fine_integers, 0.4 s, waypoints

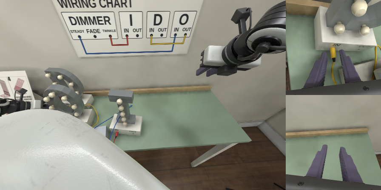R 586 46 338, 60 28 -75, 42 -91 0, 31. L 176 704 40, 69 -7 -72, 45 -74 50, 31. Base. Head 35 45. Camera 137 47 572, 58 41 -71, 57 -82 0
58630,4628,33838,-27333,-6080,-10441,3056,17621,70415,3957,24796,9176,9522,3123,0,0,0,6095,7839

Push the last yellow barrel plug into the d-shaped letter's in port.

58608,4609,33858,-27330,-6078,-10445,3056,13230,70929,8619,24853,9267,9424,3123,-9,27,8,6084,7837
